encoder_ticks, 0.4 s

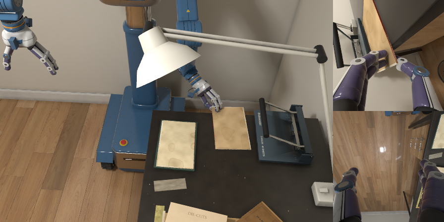R joints 136 0 59 0 -75 -90, 661 -225 448, 0 0 -100, 0 100 0, 126, tips 0 -75 146, 12 74 147, -12 74 147. L joints 75 7 107 33 85 23, 377 403 6, 58 63 -52, -35 -38 -86, 8, tips 0 15 146, 12 -10 147, -12 -10 147. Torso joints 828. Camera 1455 260 1143, -68 -5 -73, -7 100 0
3592,2048,2722,2047,1193,1024,126,0,-75,146,12,74,147,-12,74,147,2896,2122,3266,2429,3012,2306,8,0,15,146,12,-10,147,-12,-10,147,828

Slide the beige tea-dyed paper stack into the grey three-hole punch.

3592,2048,2722,2047,1193,1024,126,0,-75,146,12,74,147,-12,74,147,2900,2106,3286,2471,3085,2318,0,0,0,139,12,1,142,-12,2,142,828
